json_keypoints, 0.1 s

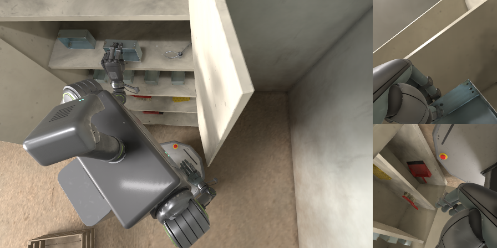R 169 -69 654, 11 91 39, -11 40 -91, 114, tips 18 -12 147, 25 124 148, 4 125 149, -15 125 145, -33 122 123. L 290 504 1234, 73 68 10, 6 9 -99, 0, tips 17 -49 147, 28 -64 149, 7 -64 148, -12 -51 67, -26 -50 60. Camera 182 -205 1994, 12 25 -96, 75 -65 -8
{"right": {"points": [156.1, -178.8, 606.7, 176.2, -96.1, 714.7, 161.3, -42.2, 592.7], "thumb": [18.5, -12.5, 147.0], "index": [24.8, 124.2, 148.3], "middle": [4.4, 124.9, 149.2], "ring": [-15.1, 124.9, 144.9], "little": [-32.8, 121.9, 122.9]}, "left": {"points": [202.6, 422.5, 1221.8, 290.3, 505.1, 1224.2, 289.1, 503.3, 1244.1], "thumb": [17.4, -49.5, 147.3], "index": [27.7, -64.2, 148.8], "middle": [6.8, -64.2, 148.3], "ring": [-11.9, -51.2, 66.7], "little": [-26.2, -49.9, 60.3]}}

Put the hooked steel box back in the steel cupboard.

{"right": {"points": [156.1, -178.9, 606.6, 176.3, -96.2, 714.6, 161.3, -42.2, 592.7], "thumb": [18.2, -12.4, 147.2], "index": [24.7, 124.3, 148.6], "middle": [4.5, 125.1, 149.2], "ring": [-15.0, 125.0, 144.8], "little": [-33.0, 123.5, 122.4]}, "left": {"points": [258.1, 461.9, 1226.9, 339.3, 550.5, 1218.9, 339.3, 550.0, 1238.9], "thumb": [19.3, -70.2, 138.7], "index": [25.6, -53.9, 144.8], "middle": [6.4, -54.8, 143.7], "ring": [-12.0, -51.4, 66.6], "little": [-25.7, -49.9, 60.2]}}
